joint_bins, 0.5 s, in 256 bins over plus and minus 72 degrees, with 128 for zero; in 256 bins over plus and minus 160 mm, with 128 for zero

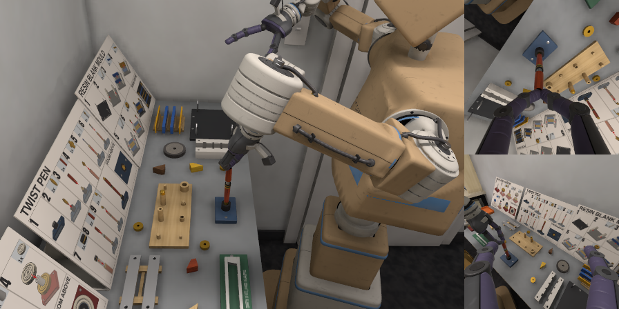R joints 82 57 -41 137 -66 -3 -152, 401 -139 382, 55 70 -45, 80 -60 4, 126, tips 0 -74 146, 0 74 147. L joints 116 18 -108 125 -64 -7 79, 373 103 178, 33 -18 -93, 46 89 0, 0, tips 0 5 146, 0 -7 146. Torso joints 580. Base. Camera 231 809 784, 15 -77 -62, -97 -25 7

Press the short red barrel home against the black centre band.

128 128 128 128 128 128 128 255 128 128 128 128 128 128 125 127 126 127 129 124 127 1 128 128 128 128 128 128 128 128 128 128
